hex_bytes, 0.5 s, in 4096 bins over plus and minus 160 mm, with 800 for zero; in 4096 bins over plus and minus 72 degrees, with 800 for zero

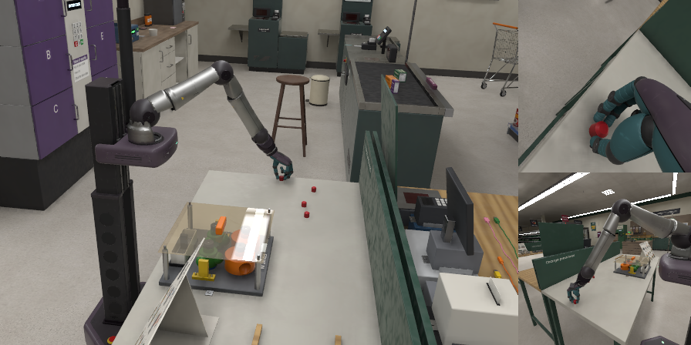R 141 945 2098, 0 100 0, 100 0 5, 18, tips 15 27 125, 24 59 125, 6 61 125, -10 40 66, -21 39 60. Base. Camera 964, 1 40 91, 100 -4 0

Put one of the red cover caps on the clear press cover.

5FB7A15B88017FF825FF48128B47D17F87DB7E18017B87DE8018037D38098057CD800800800
